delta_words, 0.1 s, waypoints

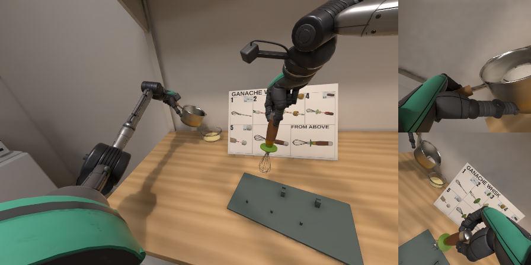R 183 181 371, -4 100 -2, 15 2 99, 17, tips 15 29 124, 23 61 125, 6 62 125, -10 43 56, -22 42 51. L -180 229 764, -17 89 43, -39 34 -85, 22, tips 92 5 97, 19 -32 83, 6 -33 69, -9 -34 62, -17 -29 66. Base. Head 42 19. Camera 434, -6 46 88, 99 14 0

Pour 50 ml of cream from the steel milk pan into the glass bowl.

R up 1 tipaway 0 close 14t502520493i498488496m500490495r499499501l501500500 L right 3 down 5 tipaway 1 ccw 2 tipleft 6 close 1t501500501i500501499m500499499r499499499l502500500 B500500500 E499500
